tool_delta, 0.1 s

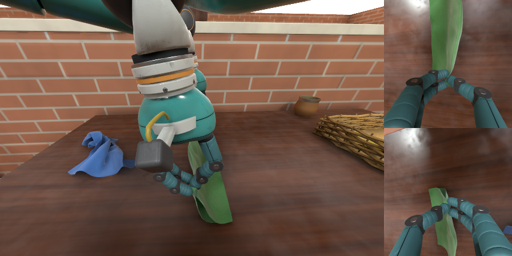R 0 175 139, 16 99 0, -99 16 4, 0, tips 0 -6 144, 12 7 146, -12 7 145. L 10 171 340, 16 99 0, -99 16 4, 0, tips 0 6 143, 12 -7 145, -12 -6 145. Base. Head 0 29. Camera 260, 0 48 88, 100 0 0

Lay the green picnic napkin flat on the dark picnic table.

R500520509506500500500t500508497i500493498m500493497 L500519510506501500500t500493497i500506498m500505498
